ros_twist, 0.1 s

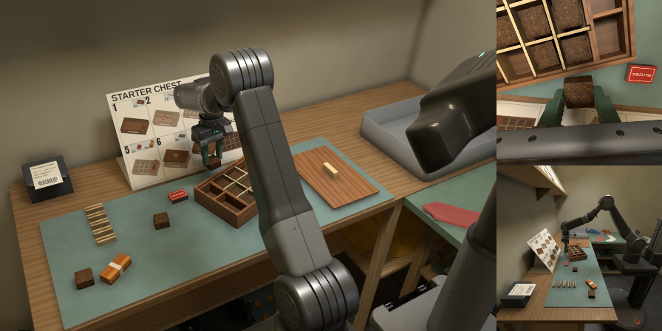R 680 -79 951, 0 1 -100, -19 98 1, 39. Base. Camera -312 363 1741, 69 -40 -60, -48 -88 2

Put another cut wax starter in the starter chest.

twist: {linear: {x: -0.035, y: -0.224, z: -0.014}, angular: {x: -0.02, y: 0.01, z: 0.32}}
gripper: {position: 0.029}
cmd_vel: {linear: {x: 0.000, y: 0.000}, angular: {z: 0.00}}
